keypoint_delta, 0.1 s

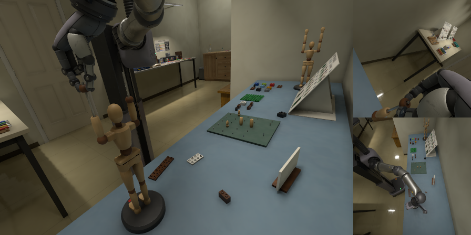R -171 46 290, -2 100 -9, -94 2 35, 5, tips 13 26 105, 13 51 106, 5 37 56, -8 35 49. Base. Camera 1143, -5 40 91, 99 12 0

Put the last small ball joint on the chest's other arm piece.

R506530514484495475493495472t501507498i501493497m500500501r500500500 B500500500
